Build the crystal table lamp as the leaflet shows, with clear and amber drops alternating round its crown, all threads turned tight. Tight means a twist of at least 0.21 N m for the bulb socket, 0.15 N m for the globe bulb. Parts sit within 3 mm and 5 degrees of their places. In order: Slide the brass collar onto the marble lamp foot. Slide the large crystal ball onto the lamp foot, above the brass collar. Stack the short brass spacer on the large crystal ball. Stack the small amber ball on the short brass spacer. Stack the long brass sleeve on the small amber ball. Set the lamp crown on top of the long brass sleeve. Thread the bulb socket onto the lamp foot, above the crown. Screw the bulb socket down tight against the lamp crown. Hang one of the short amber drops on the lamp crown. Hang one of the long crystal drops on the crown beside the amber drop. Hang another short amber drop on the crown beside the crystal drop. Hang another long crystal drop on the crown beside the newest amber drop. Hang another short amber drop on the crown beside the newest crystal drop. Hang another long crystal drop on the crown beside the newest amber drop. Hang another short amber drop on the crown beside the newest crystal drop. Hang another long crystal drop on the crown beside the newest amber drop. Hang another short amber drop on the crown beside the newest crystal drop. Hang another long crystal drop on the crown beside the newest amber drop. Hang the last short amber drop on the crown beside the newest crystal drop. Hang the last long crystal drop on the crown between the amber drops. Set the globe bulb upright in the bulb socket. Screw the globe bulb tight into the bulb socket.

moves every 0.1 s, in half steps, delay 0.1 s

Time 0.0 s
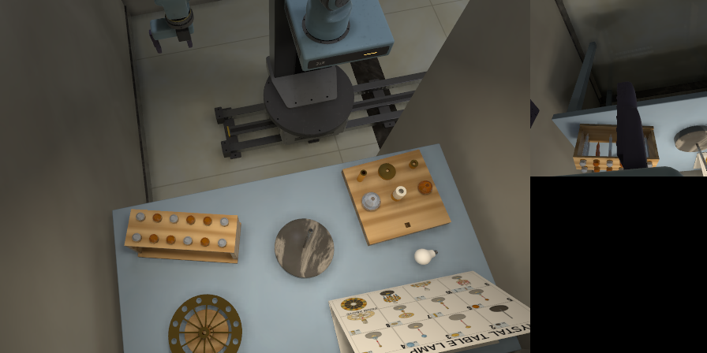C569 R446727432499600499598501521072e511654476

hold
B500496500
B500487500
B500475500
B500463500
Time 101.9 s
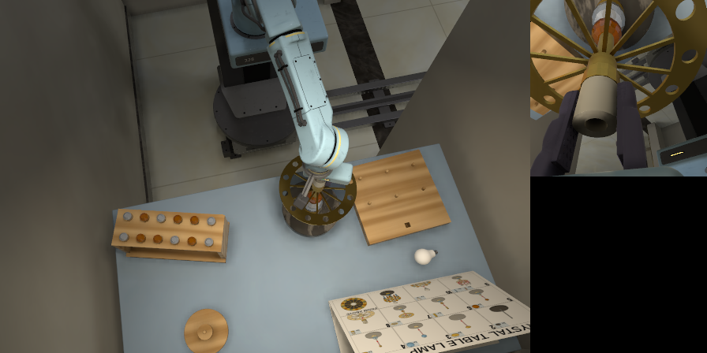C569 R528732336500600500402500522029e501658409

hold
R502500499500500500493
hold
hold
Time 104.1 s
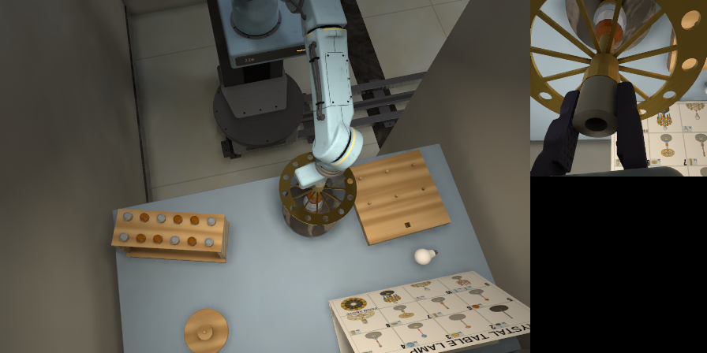C569 R535732336501600500598499518029e525662414

R504500490499616503500
R500500489501616502500
R498500490501616502500
R495500493501616502500
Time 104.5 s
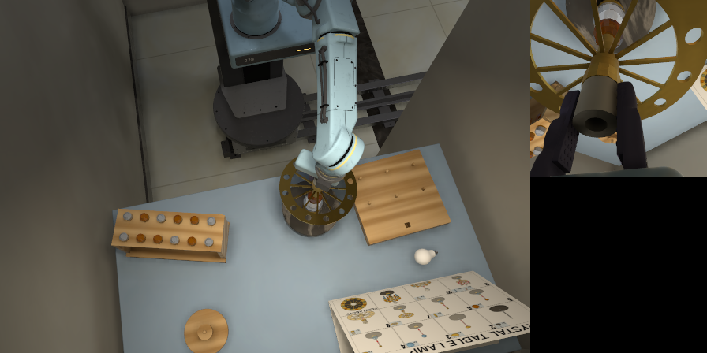C569 R534732333501600500577499436029e531667413

R494500496501614502500
R492500497501616502500
R493500499501614502500
R493498503501616502500e531526502
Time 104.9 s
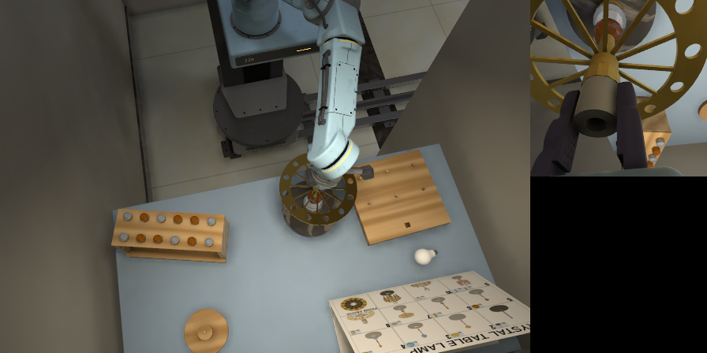C569 R531732331500600500501500400029e536671412

R492500506501614502500e532526504
R493500509500616500500e530524505
R496498510500616500500e531526507
R498498512501614502500
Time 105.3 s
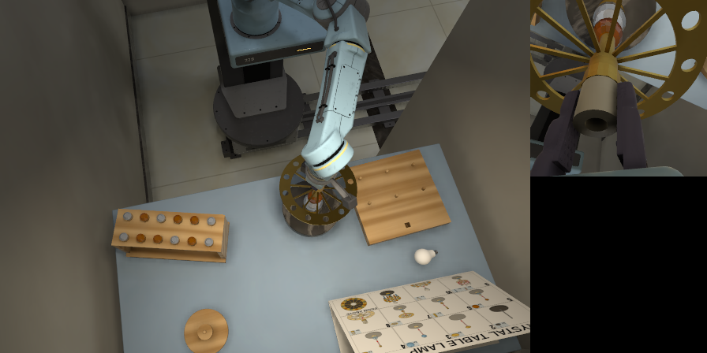C569 R528732333500600500424500435029e542677413

R501498513501612502500
R501498513498606501500
R505498511498590501500
R506498508499572503500
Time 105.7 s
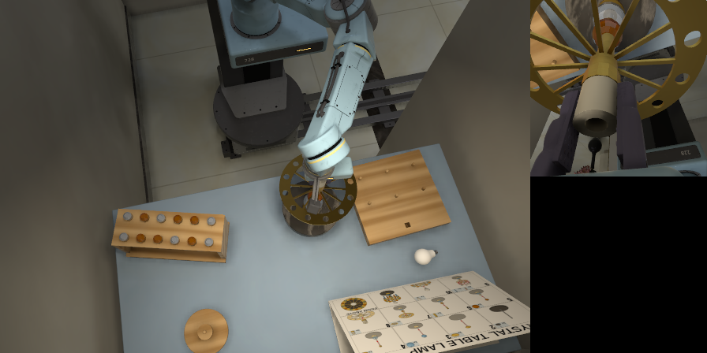C569 R528733336501600500401501510029e548682414

R506496504501548502500
R505496502501522502500
hold
R504498498500502500512
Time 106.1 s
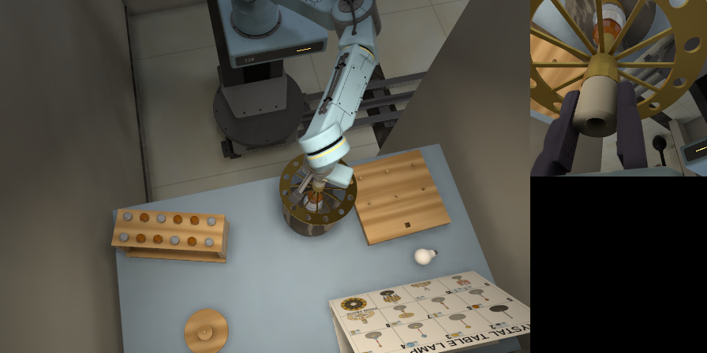C569 R528732337501600500408500539029e550684415

hold
hold
hold
hold
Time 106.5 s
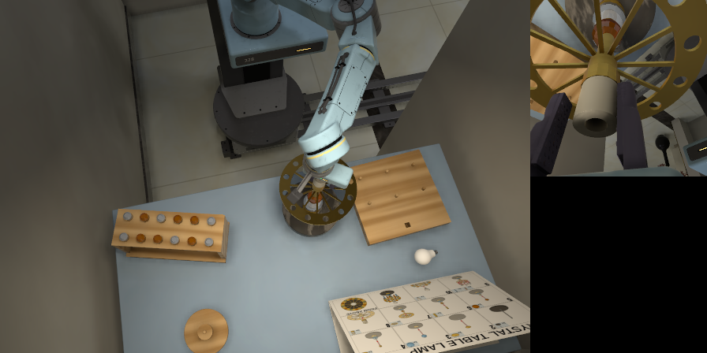C569 R528733337500600501408500540041e550684415

hold
R501498497500474500500
R498500494500444500500
R497500488500420500500
R499500483500402500500e473478492
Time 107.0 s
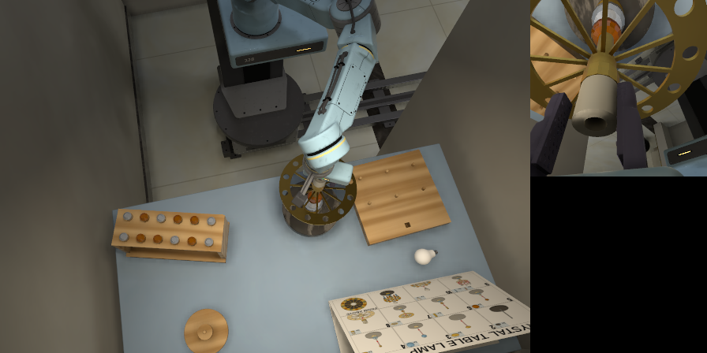C569 R527733336500600500401500513041e547681414

R503500481500394500500e470478491
R508500482502388499500e466476490
R511500485502386499500e468478490
R512500488502386499500e471480493
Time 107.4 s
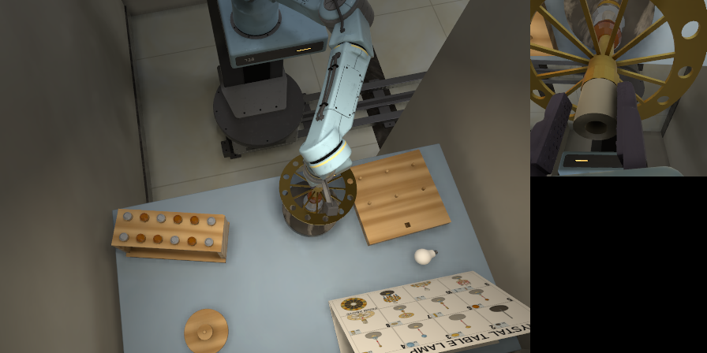C569 R528733332500600500423500436041e540676412

R514498492501386497500e474482494
R517500493501388497500e475484497
R518500497500386500500
R519500503500388500500
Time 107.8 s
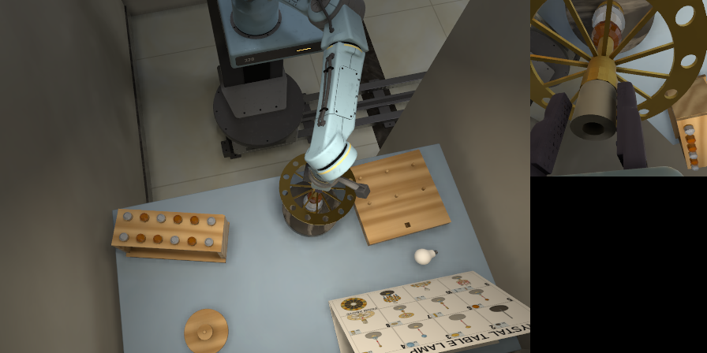C569 R532733331500600500500500400041e535672411

R516500508502388499500
R513500510502388499500
R512498512500386500500
R511500515500386500500
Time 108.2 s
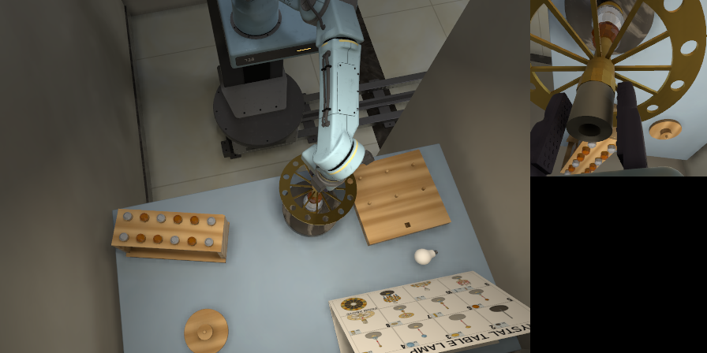C569 R535733332500600500576500435041e530666412

R507500517502386499500
R502500516502386499500e478476509
R497500519500388500500e479474511
R495500519500386500500e472472510
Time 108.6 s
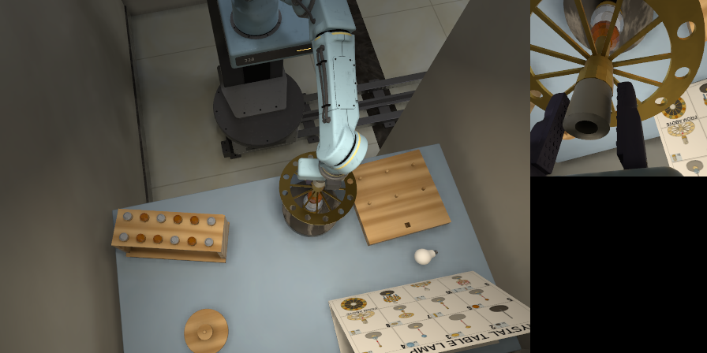C569 R537733336500600500599500517041e525661414

R490500517502386499500e466476506
R488500512502388499500e464480502
R487500510501390497500e463482500
R483500507499390498500
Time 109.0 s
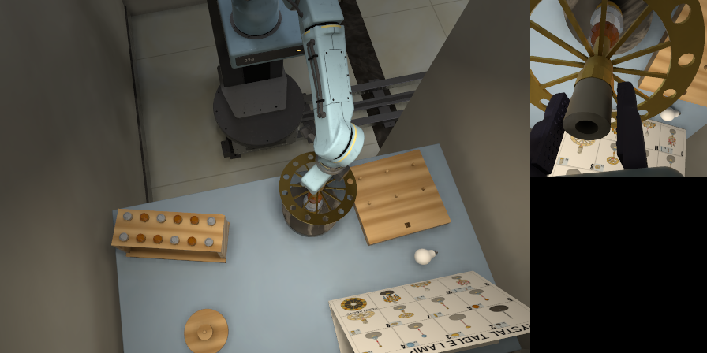C569 R534733339500600500551500586041e517656414

R482500503500394500500
R483498501500392500500
R484500498502394499500
R484500494502396499500
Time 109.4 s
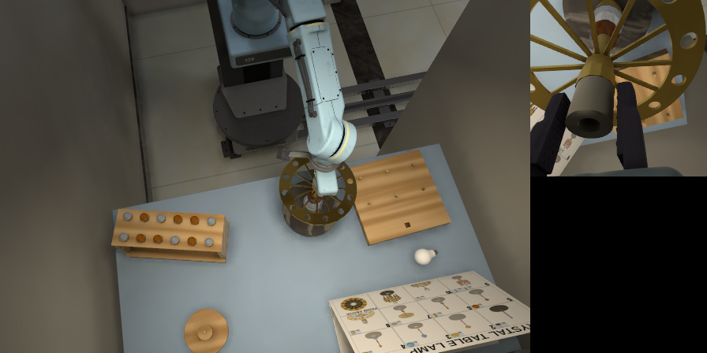C569 R531732340500600500471500596041e509655413

R485502489501398497500
R488502488501400497500
R493500488500412500500
R496500491500430500500
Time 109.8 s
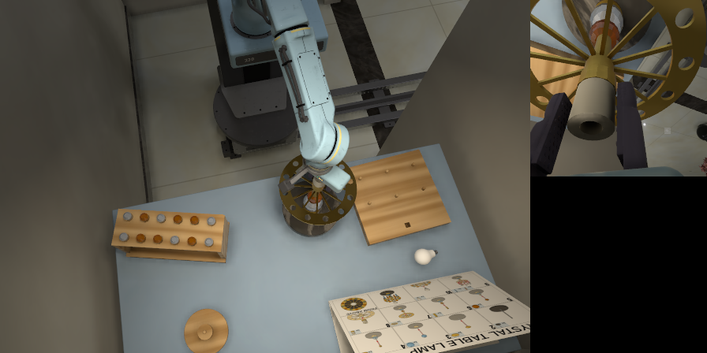C569 R528733338500600500413500549041e502657410

R498500494502456499500
R498500494500478500500
R503500497500492500500
R506500500500498500483
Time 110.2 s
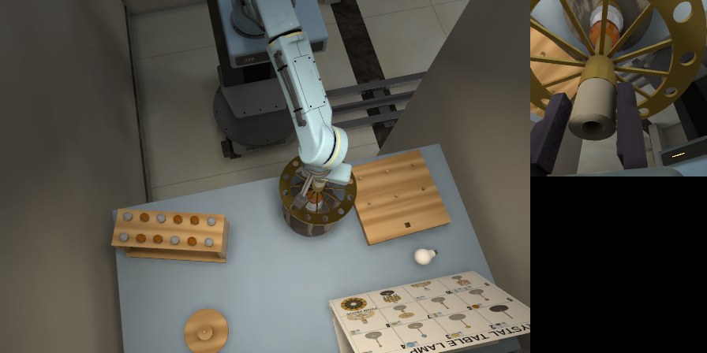C569 R527732336499600500402499521041e501658409

R506500500
hold
hold
hold
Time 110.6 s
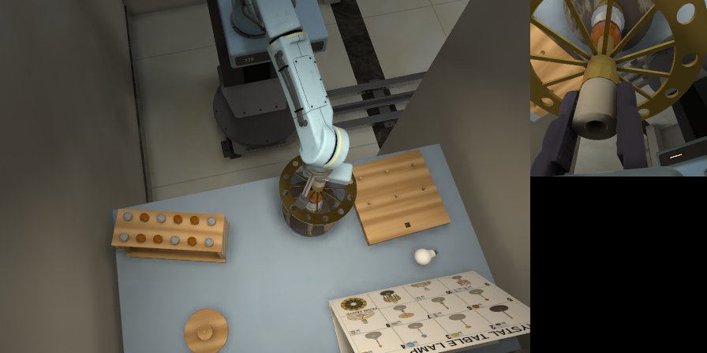C569 R528732336499600500402499521029e501658409

R504500500499500498492
hold
hold
R506500504500526500500
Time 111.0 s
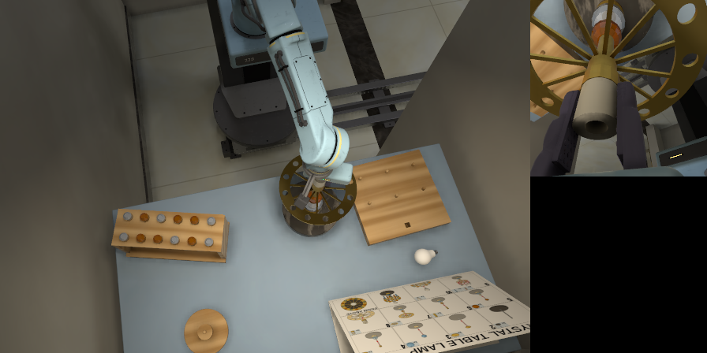C569 R528732336500600500402500521029e501658409

R508500508500556500500
R508500510500580500500
R511500511500596500500e532490515
R514500512500604500500
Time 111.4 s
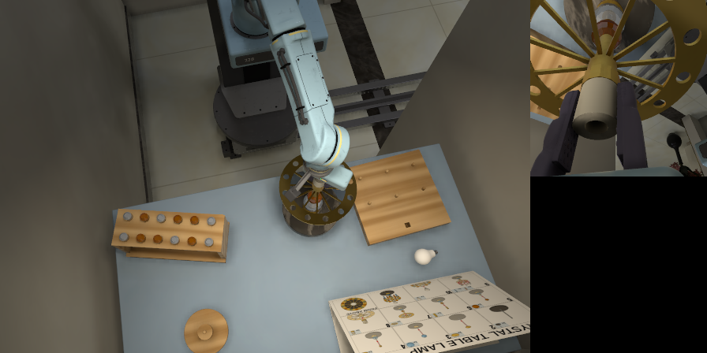C569 R529732338500600500422500562029e505656411

R515500509499606503500
R516500508499606503500
R518500506501608502500
R519500503501610502500
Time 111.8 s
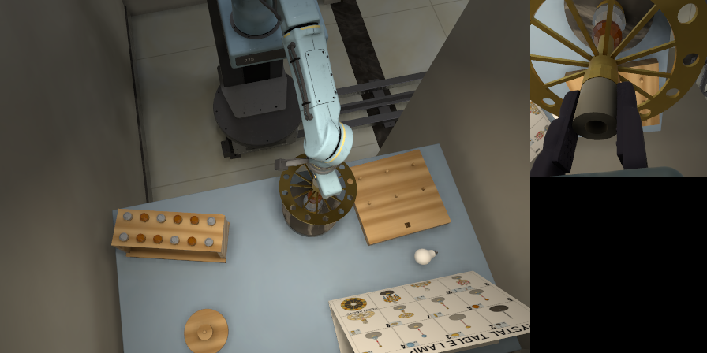C569 R531733339501600500490500599029e512656413

R518500501501610502500
R517500499501612502500
R517500495501614502500
R515500494501614502500
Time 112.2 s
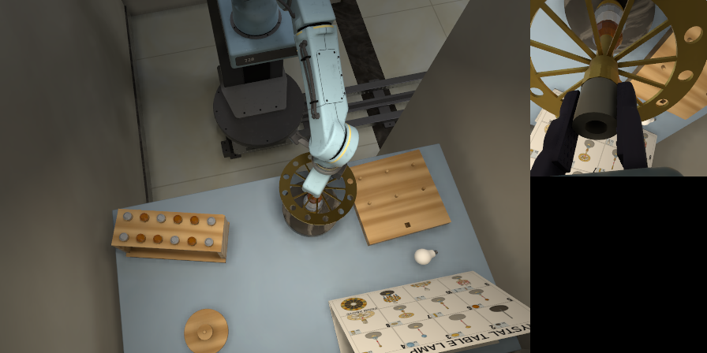C569 R534733338501600500567499574029e519658414

R514500492501616502500e546524501
R511500491501618502500
R509498490501616502500
R504500490503616501500
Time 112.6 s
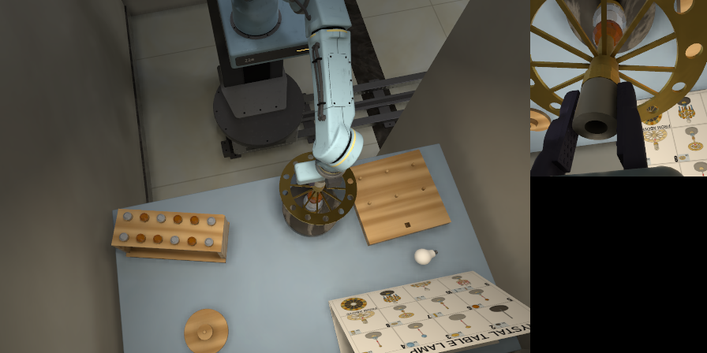C569 R535733335501600499600499497029e527663414

R502500488503616501500
R500498489501618502500
R499498492501616502500
R495500493501616502500
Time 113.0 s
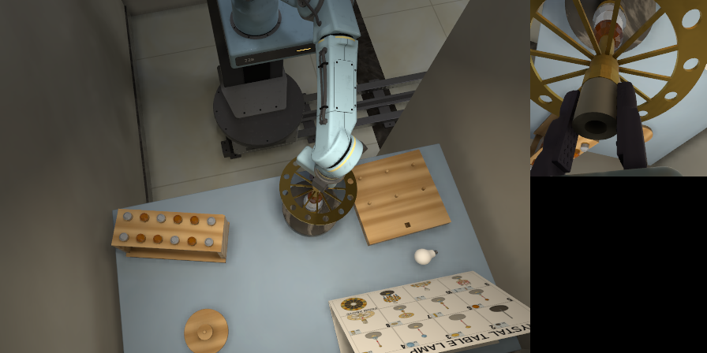C569 R534733332500600499562499422029e532668412

R492500497500616500500e530526499
R493498499500616500500
R494498502501616502500
R493498505500618500500
